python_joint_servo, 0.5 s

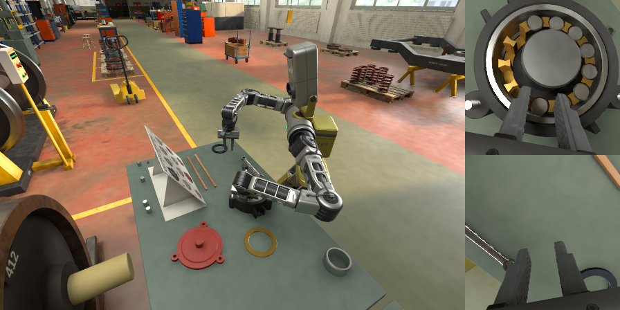R joints 101 2 -90 82 -79 92 -13, 409 69 124, 0 0 -100, 100 7 0, 28. L joints 116 104 -112 116 -63 92 -83, 273 364 77, -8 -51 -86, -99 14 0, 28. Torso joints 357. Base. Camera 238 1043 774, 12 -81 -58, -99 -15 0
right.servo_j([1.762, 0.032, -1.563, 1.435, -1.385, 1.611, -0.234])
right.gripper.move(0.028)
left.servo_j([2.023, 1.815, -1.956, 2.026, -1.103, 1.612, -1.446])
left.gripper.move(0.028)
torso.move(0.357)
base.move(0.000, 0.000, 0.000)

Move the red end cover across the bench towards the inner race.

right.servo_j([1.762, 0.031, -1.563, 1.434, -1.385, 1.612, -0.234])
left.servo_j([2.040, 1.737, -1.849, 1.932, -1.089, 1.719, -1.389])
